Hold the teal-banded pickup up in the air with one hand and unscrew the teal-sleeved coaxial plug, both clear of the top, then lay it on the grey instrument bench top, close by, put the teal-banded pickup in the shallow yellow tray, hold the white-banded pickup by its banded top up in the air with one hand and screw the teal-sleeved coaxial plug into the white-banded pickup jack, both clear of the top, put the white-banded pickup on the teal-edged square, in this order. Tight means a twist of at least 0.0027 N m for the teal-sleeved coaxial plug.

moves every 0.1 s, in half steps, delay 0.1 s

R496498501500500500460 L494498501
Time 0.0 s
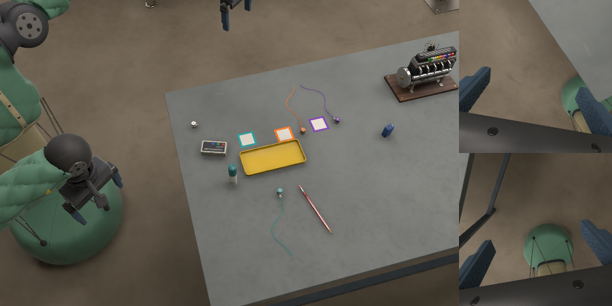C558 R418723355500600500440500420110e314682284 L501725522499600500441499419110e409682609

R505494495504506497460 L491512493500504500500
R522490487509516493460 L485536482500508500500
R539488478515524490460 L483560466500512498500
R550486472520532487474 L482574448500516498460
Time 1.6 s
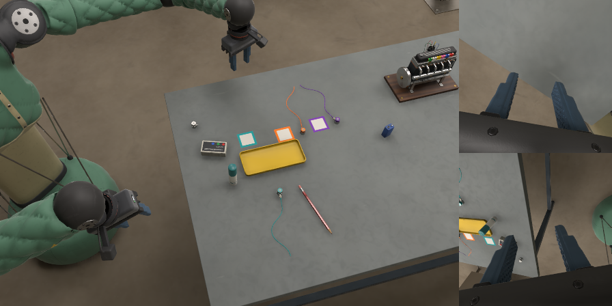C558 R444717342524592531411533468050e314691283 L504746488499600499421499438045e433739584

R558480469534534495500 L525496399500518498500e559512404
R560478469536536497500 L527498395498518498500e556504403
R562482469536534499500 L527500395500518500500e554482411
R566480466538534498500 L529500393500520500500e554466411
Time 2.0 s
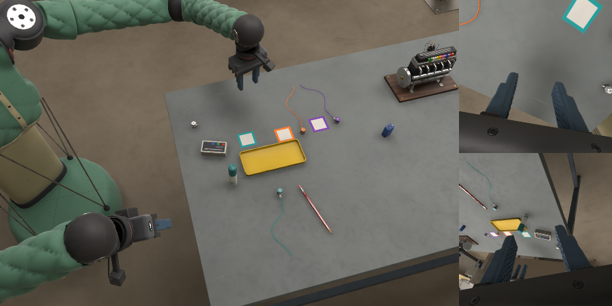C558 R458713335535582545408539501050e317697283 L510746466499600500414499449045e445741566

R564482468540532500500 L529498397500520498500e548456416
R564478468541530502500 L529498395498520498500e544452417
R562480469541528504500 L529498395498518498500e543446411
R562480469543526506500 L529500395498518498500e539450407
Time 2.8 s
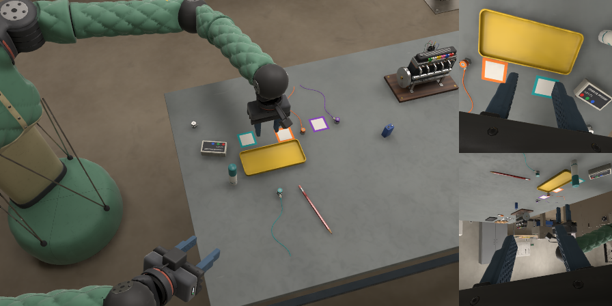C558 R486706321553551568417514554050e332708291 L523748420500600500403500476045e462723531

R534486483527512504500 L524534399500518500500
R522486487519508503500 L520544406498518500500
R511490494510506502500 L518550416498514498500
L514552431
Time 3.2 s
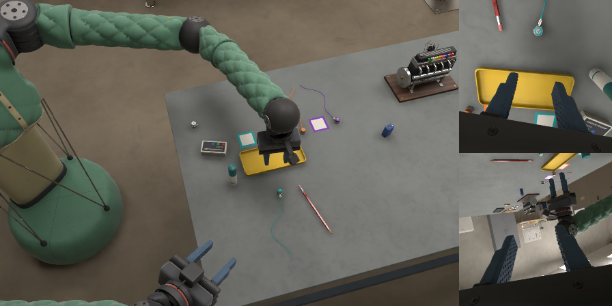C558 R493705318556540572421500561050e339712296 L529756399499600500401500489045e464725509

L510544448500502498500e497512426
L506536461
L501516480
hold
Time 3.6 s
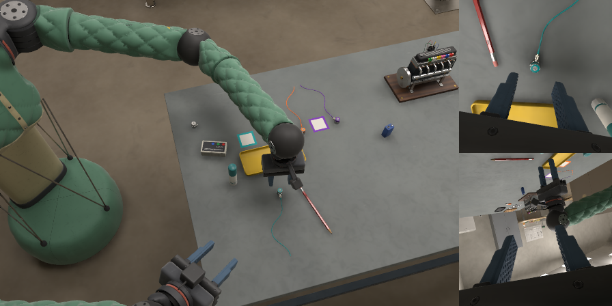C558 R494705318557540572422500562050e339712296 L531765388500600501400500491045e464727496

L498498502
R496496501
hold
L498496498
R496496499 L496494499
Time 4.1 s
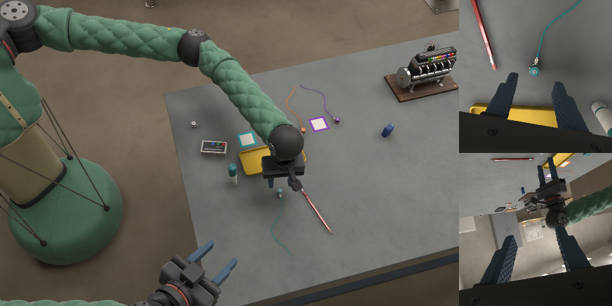C558 R493705318557540572422500562050e339712296 L531765389500600500400500491045e464727496

R494494499 L494492501
hold
hold
R496496501
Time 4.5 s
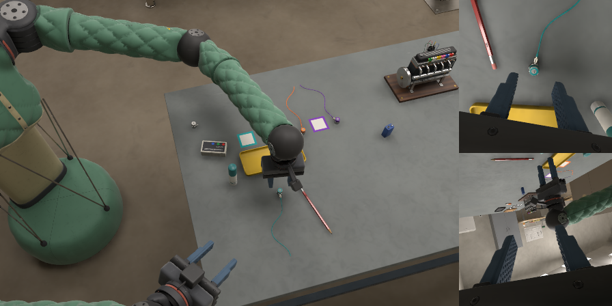C558 R493704318557540572422500562050e339712296 L531764389500600500400500491045e464727496

hold
L498504500500500500487
L498516502
L498526502
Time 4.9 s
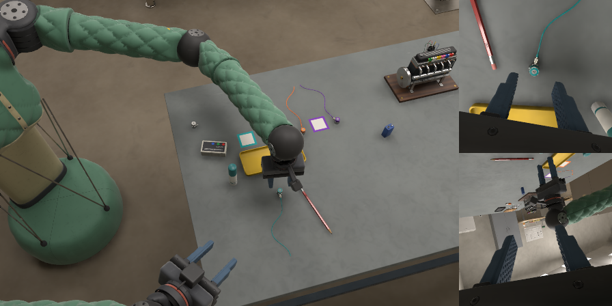C558 R493704318557540572422500562050e339712296 L531766389500600500400500491031e464728496

L499530504500498500500
L498528502
L498524502
L498520500
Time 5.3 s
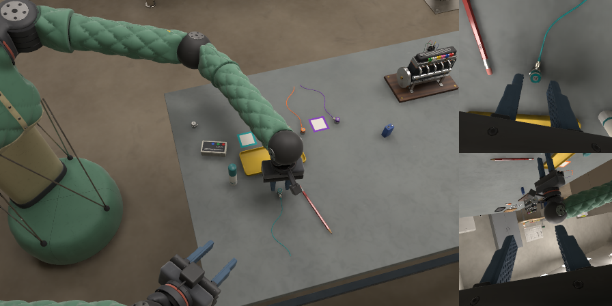C558 R493704318557540572422500562050e339712296 L531773389500600500400500490032e463731497

L498516500
L496510501
L496502501
hold
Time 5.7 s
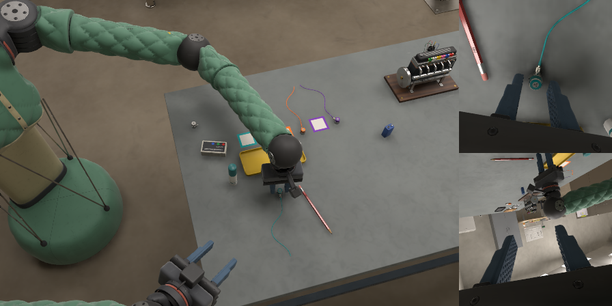C558 R493704318557540572422500562050e339712296 L531776390500600500400500490032e463733497

L498494498500500500468
hold
hold
hold
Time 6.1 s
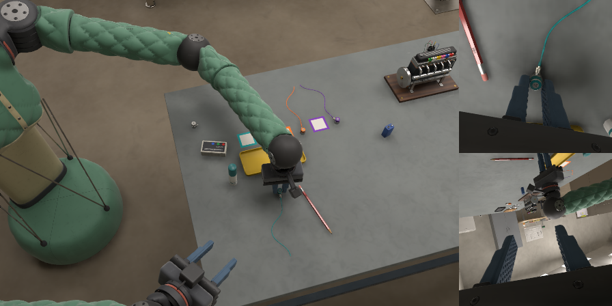C558 R493704318557540572422500562050e339712296 L531776389500600500400500490015e463733497

hold
hold
L496472501
L496446501
L498420500
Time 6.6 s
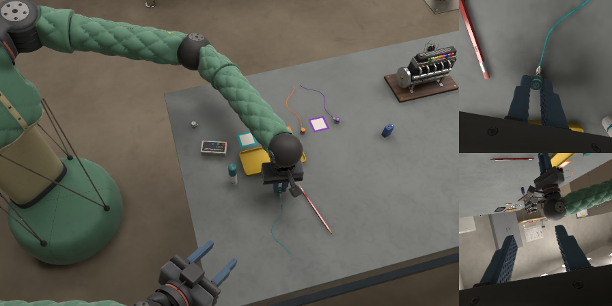C558 R493704318557540572422500562050e339712296 L531773389500600500401500490014e463732497

L496408499498502500500e504462473
L493402493494506499500e506460473
L492402485490514498500e503464477
L485408470483522496500
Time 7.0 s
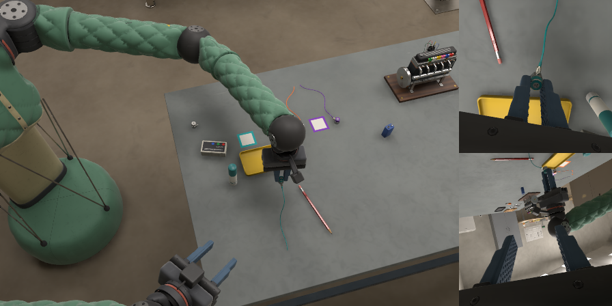C558 R493704318557540572422500562050e339712296 L531752388501600496400501495014e465723497

L479412455477528495500
L471422438475532494500
L467436426474532492500
L461448417474532488500
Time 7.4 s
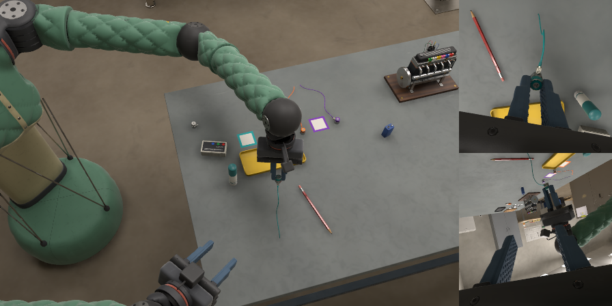C558 R493704318557540572422500562050e339712296 L526736376502598479402506517014e465720494

R498498502 L461458413476532487500e495502454
R506510515e528506522 L459460411476532485500
R517526530e539512529 L463460413476530485500
R529540546e544522538 L464462418476526485500
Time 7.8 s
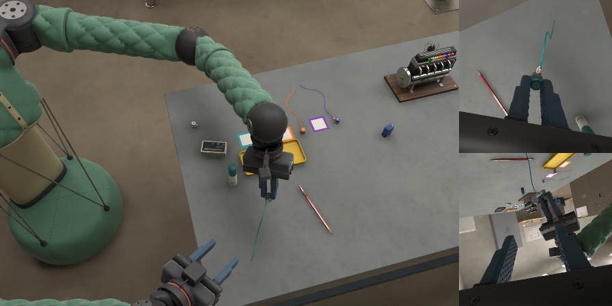C558 R495706320557540572422500562050e339712297 L519729360505593463408518534014e465719489

R536548553500500498500 L467468428480522485500
R536546555 L473474443484518486500
R534538552500500500478 L477478455488516490500
R529526542500500500500 L487486478493508495500
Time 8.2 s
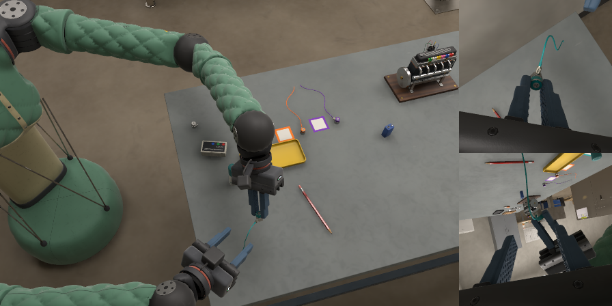C558 R504718332557540572421500562044e347718303 L513723345507586449417533546014e464720482

R521516533 L493492493
R511506519
hold
L496496499
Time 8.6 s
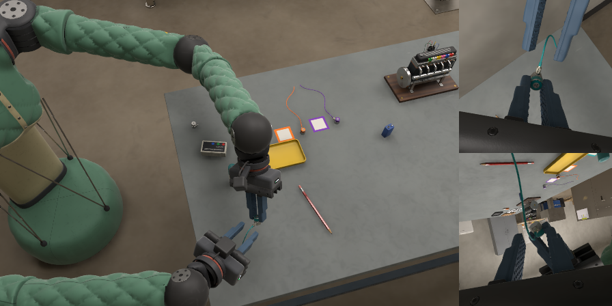C558 R507720336557540572421500562028e350719306 L512723344507585448418534546014e463721482

hold
R496496499
hold
hold
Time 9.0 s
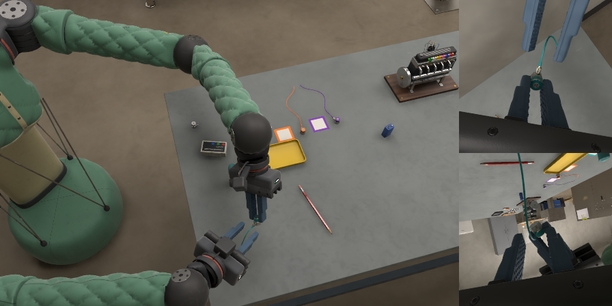C558 R507720336557540572421500562028e350719306 L512723344507585448418534546014e463721482

hold
hold
R494494499
hold
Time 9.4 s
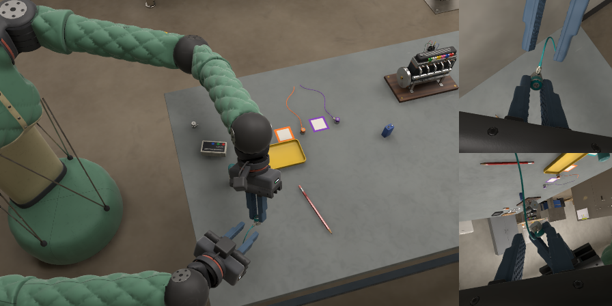C558 R507720336557540572421500562028e350719306 L512723344507585448418534546014e463721482

hold
hold
hold
hold
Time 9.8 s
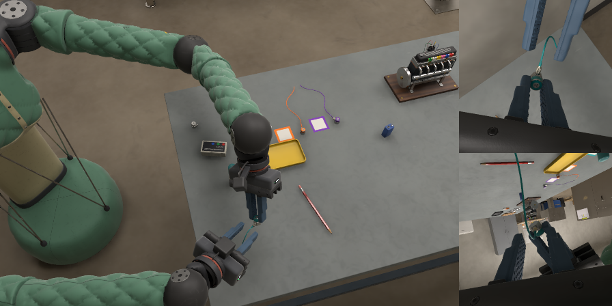C558 R507720336557540572421500562028e350719306 L512723344507585448418534546014e463721482

hold
hold
hold
hold
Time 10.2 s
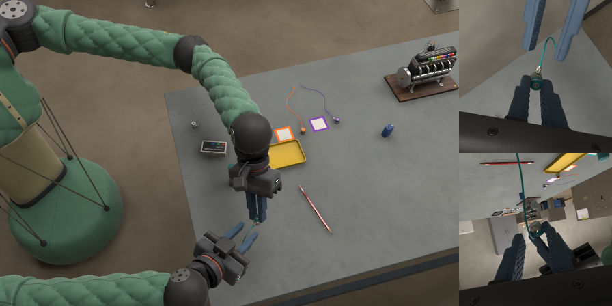C558 R507720336557540572421500562028e350719306 L512723344507585448418534546014e463721482

hold
hold
hold
hold
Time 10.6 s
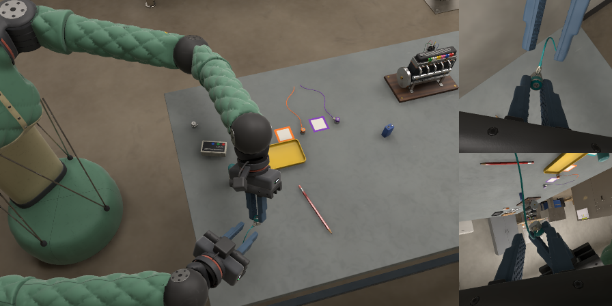C558 R507720336557540572421500562028e350719306 L512723344507585448418534546014e463721482

hold
hold
hold
R501500506517512520488e525496521
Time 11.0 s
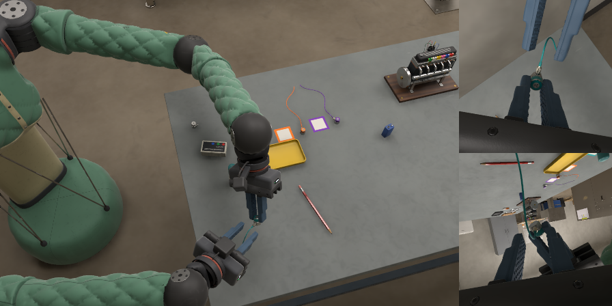C558 R507720336557540572421500562028e350719306 L512723344507585448418534546014e463721482

R506502511532522542500
R508502513540528551500
R506502515540528553500
R504504512535526547500e526490524
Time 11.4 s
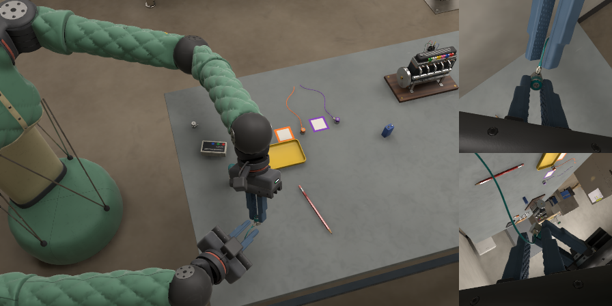C558 R509721338557539572437464569016e351717307 L512723344507585448418534546014e463721482

R503502510530522538490e524490523
R501498504517512522500e522500525
R498496502502502502500
R498496502475482465500
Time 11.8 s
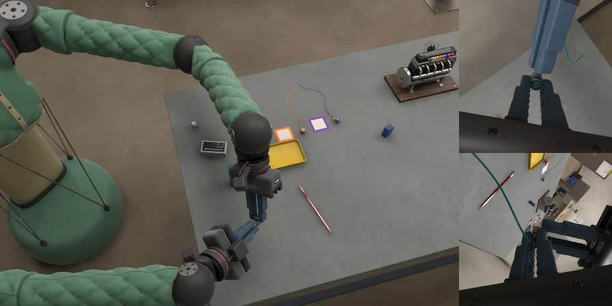C558 R510722340557539572456440567005e352714307 L513723344507585448418534546014e463721482

R498498502448464435500
R498498502438456420500e525526531
R496496503435454415500
R496496503434454413500
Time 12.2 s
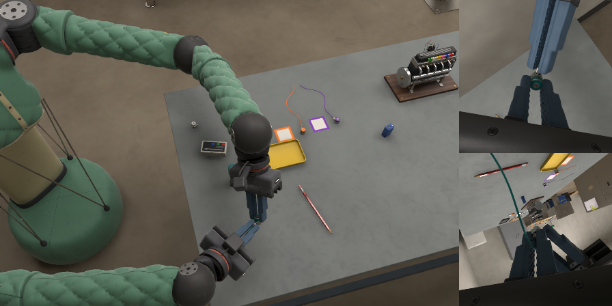C558 R510722340557540572423493564005e353718308 L513723344507585448418534546014e463721482

R496496503435456417500e527526530
R496496503435456417500
R496496503435454417500e527516530
R496500503435454415500
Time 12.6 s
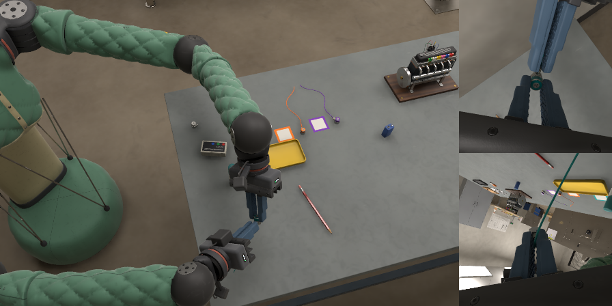C558 R510722340557540572430570517005e354723310 L512723344507586449418534546014e464721482

R498498502435454415500
R496498503433454415500e527518530
R496496503433454417500
R496496503433454415500
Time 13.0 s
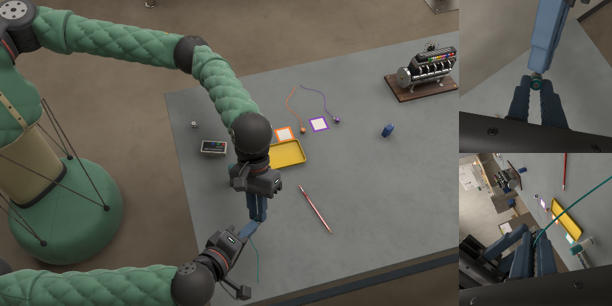C558 R510722340557540572478592467005e354727312 L512723344507586449418534546014e463721482

R496498503435452415500e525512531 L496496499
R496498503435454417500
R496498503435454417500
R496498503435456417500e530528540
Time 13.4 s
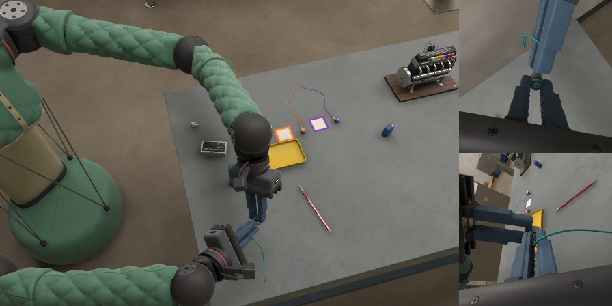C558 R510722340557540572545558432005e355730313 L512723344507586449418534546014e463721481

R496498503435456417500e536540551
R496498503442460424500
R498500502465474455500
R498498502487490484500
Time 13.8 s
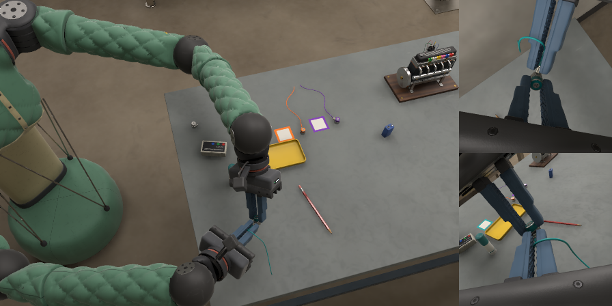C558 R510722340557539572580493441005e358737318 L512723344507586449418534546014e463721481

hold
hold
hold
hold
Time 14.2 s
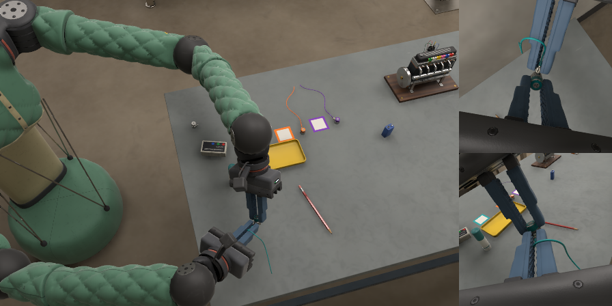C558 R510722340557539572581489442005e358737319 L512723344507586449418534546014e463721481

R494496501
hold
hold
hold
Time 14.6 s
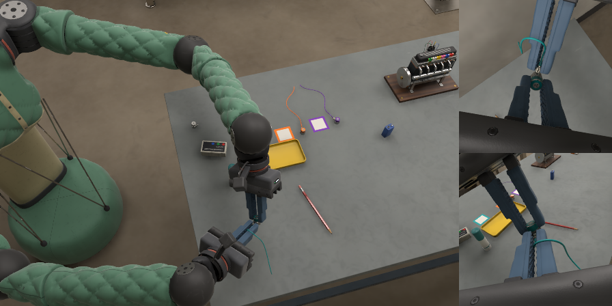C558 R510722340557539572581489442005e358738319 L512723344506586449418534546014e463721481

hold
R496498503500500500510
R496498501500500500509
hold
hold
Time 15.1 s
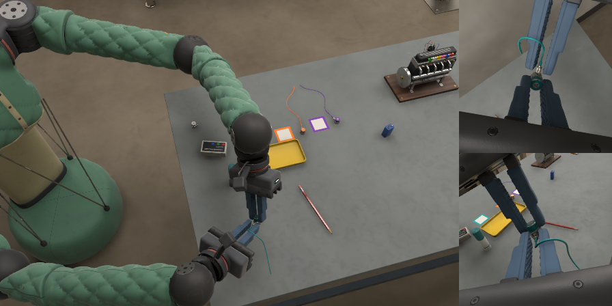C558 R510722340557539572581489442015e358738319 L512723344507585448418534546014e463721481

R498496500513510518500
R498496500538528551500
R498496500558540574500
R496496501564544579500e515482508
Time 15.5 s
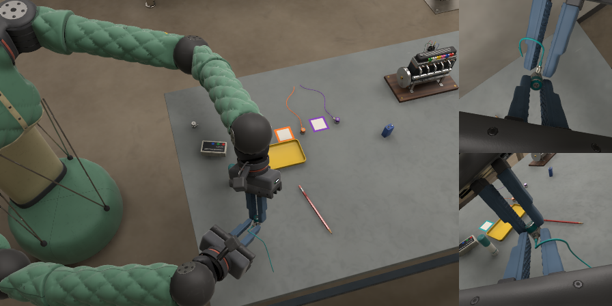C558 R510722340557540572575511435014e358737319 L512723343507585448418534546014e463721481

R496496501565546583500
R496494499565546583500
R496496499567546583500
R496496499567546583500e513482508
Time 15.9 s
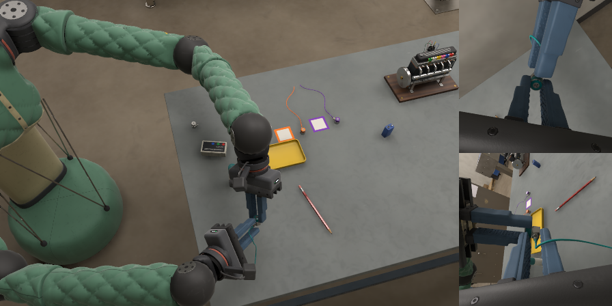C558 R510722340557540572526574438014e357735317 L512723343507585448418534546014e463721481

R496496499567544583500
R496494499565544581500
R496498501563544582500
R496496501563544582500e514480510
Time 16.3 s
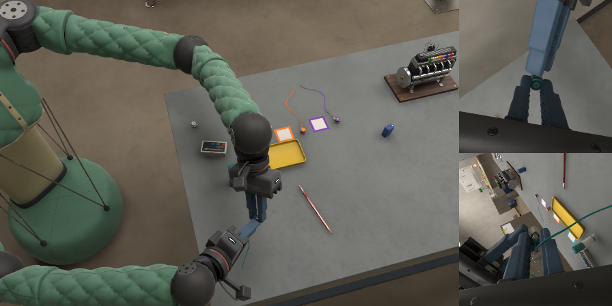C558 R510722340557539572459590484014e357734316 L512723344507585448418534546014e463721481

R496494501565546583500
R496494499565544581500
R496496501567546583500e514482510
R496498501567546585500
